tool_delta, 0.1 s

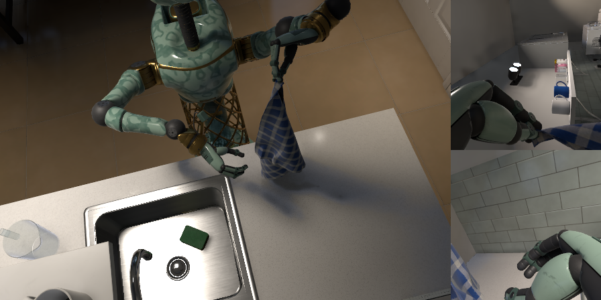R -66 972 405, 86 50 15, 17 0 -99, 24, tips 13 22 104, 17 59 105, 3 58 105. L 34 682 472, -27 47 -84, 81 58 6, 0, tips 11 -38 105, 19 -41 105, 3 -39 105. Camera 2182, -10 91 41, 99 11 0

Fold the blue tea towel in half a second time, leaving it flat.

R500487502484498507482t501507497i500494498m500496499 L501500498500500500501t505471484i497521489m502510494
